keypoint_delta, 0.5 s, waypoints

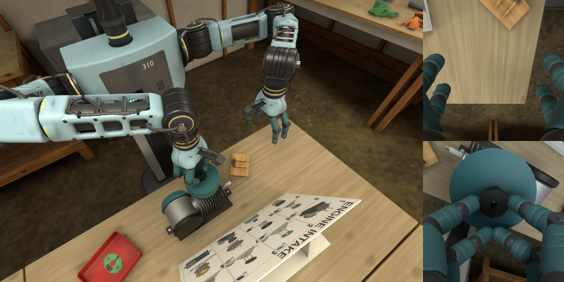R -79 493 278, 0 100 0, -49 0 -87, 25, tips 19 -20 131, 19 21 131, -19 6 127, -19 -7 127. L 137 508 440, 0 100 0, -54 0 84, 100, tips 19 58 131, 19 -58 131, -19 -58 131, -19 58 131. Base. Camera 723, -5 79 61, 100 7 0

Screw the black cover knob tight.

R503500505502501482499501520t500502500i499495499m500500500r500501499 L500500500502500496497500504t500501500i500499500m500500500r500501500
